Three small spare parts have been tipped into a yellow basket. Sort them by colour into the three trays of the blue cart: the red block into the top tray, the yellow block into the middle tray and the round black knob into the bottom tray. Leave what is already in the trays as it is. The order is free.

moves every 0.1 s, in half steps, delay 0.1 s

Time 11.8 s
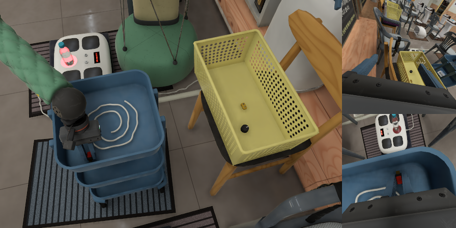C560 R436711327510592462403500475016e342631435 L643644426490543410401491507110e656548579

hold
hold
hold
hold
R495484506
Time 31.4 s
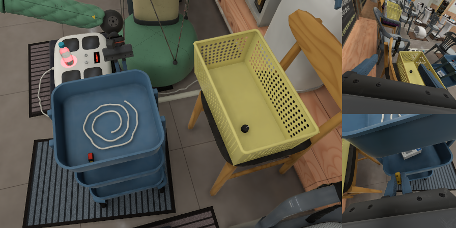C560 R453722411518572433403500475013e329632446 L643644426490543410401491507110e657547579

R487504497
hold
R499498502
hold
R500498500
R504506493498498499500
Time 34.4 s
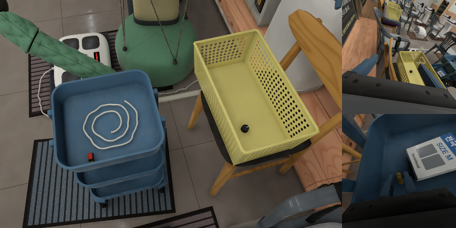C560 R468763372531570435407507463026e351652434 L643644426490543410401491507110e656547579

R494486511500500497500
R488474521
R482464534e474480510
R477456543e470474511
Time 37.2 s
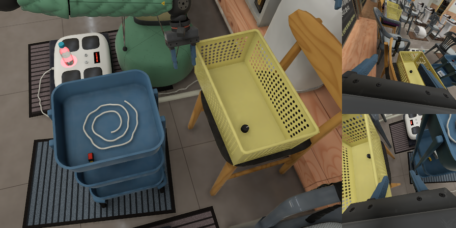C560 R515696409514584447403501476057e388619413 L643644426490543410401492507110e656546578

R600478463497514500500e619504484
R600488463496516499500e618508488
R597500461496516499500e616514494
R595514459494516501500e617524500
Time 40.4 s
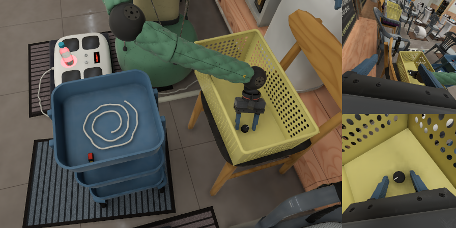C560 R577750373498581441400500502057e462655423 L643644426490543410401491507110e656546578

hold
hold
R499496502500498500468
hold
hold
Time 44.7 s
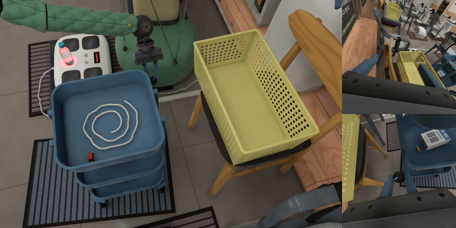C560 R481735419520576438405498468029e360638425 L643643426490543410401491507110e656547579

R434586495495506496500e457548537
R434588489495506496500
R436586486497506497500e449568556
R437588482497506497500e453566557
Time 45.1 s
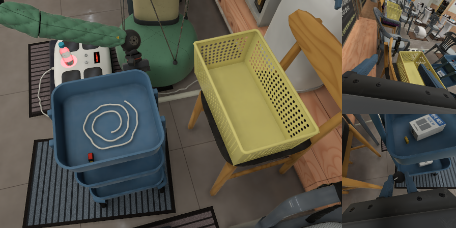C560 R467753417519574435404500471029e350648434 L643644426490543410401491507110e656547579

R440584482e467548543
R447570482498502499500e481526526
R456560484e488520518
R463550488e493518515
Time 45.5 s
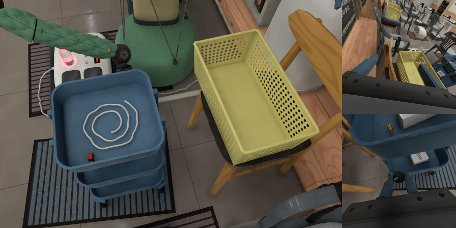C560 R454772413518573434403500474029e341659445 L643644426490543410401491507110e657547579

R475534492e498514509
R483520496e500506503
R491508498e503504500
hold
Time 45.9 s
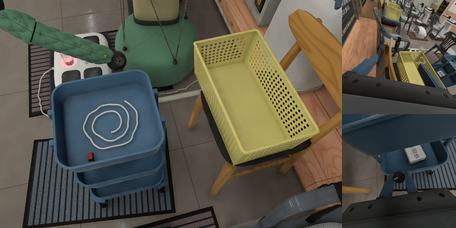C560 R450777412518573434403500474029e340661446 L643644426490543410401491507110e657547579

R500498500
hold
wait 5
R503510490
R503524477497500500500
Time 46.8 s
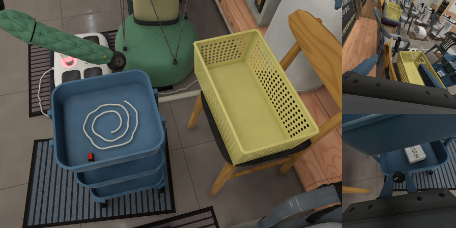C560 R451778411518573434403500474029e340662446 L643644426490543410401491507110e656547579

R506540464e531522487
R507550459e538524485
R512554453e542526483
R512556453e543530486
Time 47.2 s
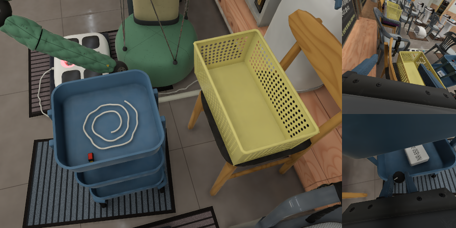C560 R452787404518572433403500474029e345665445 L643644426490543410401491507110e656547579

R512556453e544532487
R512554450e546532488
R513552449e547530487
R512552450e549530488
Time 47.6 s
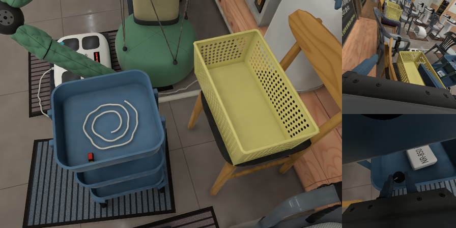C560 R455799393518572433403500474029e354671442 L643644426490543410401491507110e656547579

R513550449e550530489
R512546448e550528489
R512544450e549528491
R514542452e549528494
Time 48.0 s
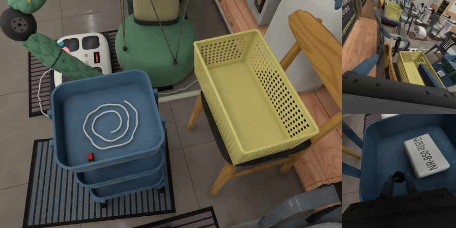C560 R458810382518572433403500474029e363677440 L643644426490543410401491507110e656547579

R511538458e548526495
R509534464
R508526475
R504516483500500500516
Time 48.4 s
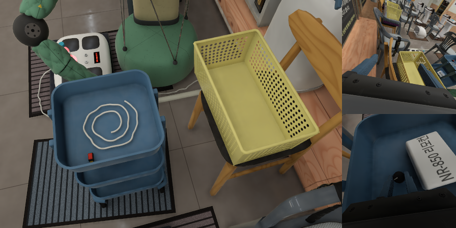C560 R460818373518572433403500474029e372683439 L643644426490543410401491507110e656547579

R502504491
hold
hold
R499498502
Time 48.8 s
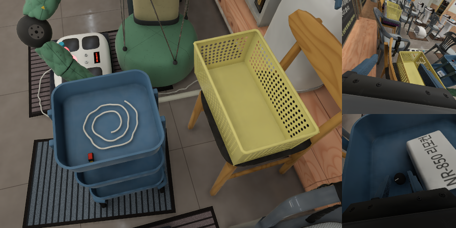C560 R461820372518572433403500474045e374684439 L643644426490543410401491507110e656547579

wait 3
R497486510
R494474523
R490460538e468474497
R485452547e463470498
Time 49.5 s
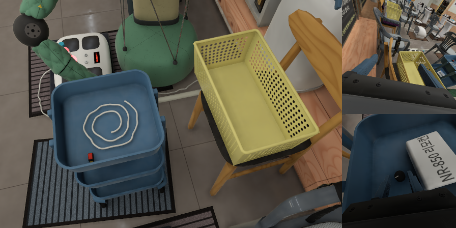C560 R460817375518572433403500474045e372683440 L643644426490543410401491507110e656547579

R485448553e457470501
R484448554e454472506
R486444555e455472507
R483444556500500500503e457470508
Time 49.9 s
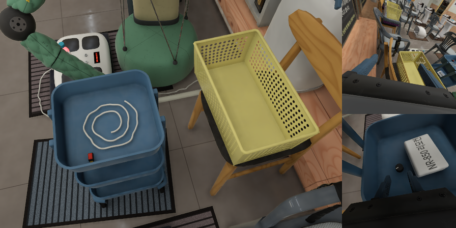C560 R457806386518572433403500474045e362677440 L643644426490543410401491507110e656547579

R484440557e457470508
R486438555500500500521e457470508
R484436557e457470511
R484434554500500500522e459470513
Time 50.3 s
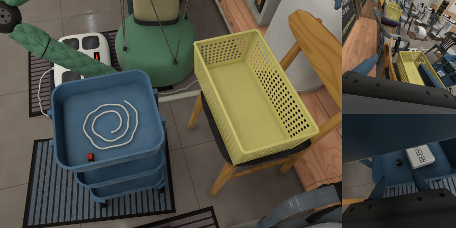C560 R453794398518572433403500474066e352670442 L643644426490543410401491507110e656547579

R484432554e459468513
R484434554500500500517e461468512
R485440550e467472512
R490448541500500500506e473480511
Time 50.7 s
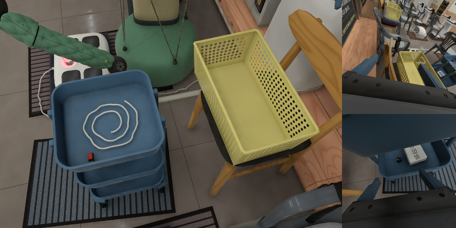C560 R450780409518573433403500474104e342663446 L643643426490543410401491507110e657547579

R491464529e481486508
R495476519e490490502
R497486510e498494499
hold
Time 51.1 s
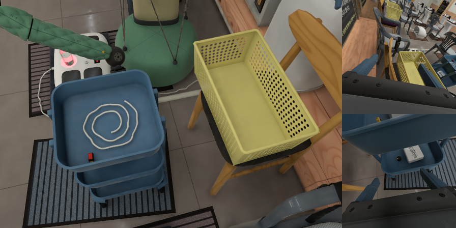C560 R449773415517573434403500474110e337659448 L643644426490543410401491507110e657547579

hold
hold
hold
hold
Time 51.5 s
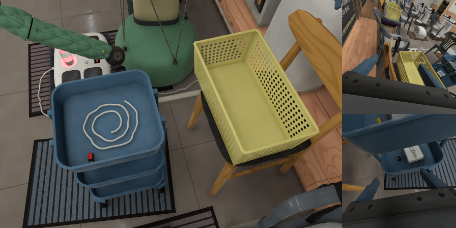C560 R449773415517573434403499474110e337659448 L643644426490543410401491507110e657547579

hold
hold
hold
hold
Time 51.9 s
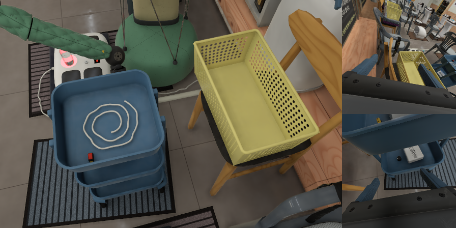C560 R449773415517573434403499474110e337659448 L643644426490543410401491507110e657547579

done
